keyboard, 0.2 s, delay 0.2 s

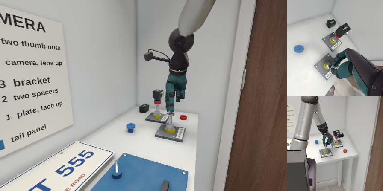R 103 158 481, -4 95 -31, 10 32 94, 8, tips 14 35 124, 23 58 125, 6 59 125, -10 43 56, -22 42 51. Base. Camera 259, 0 22 98, 100 -1 0

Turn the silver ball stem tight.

> s2 e22 x8
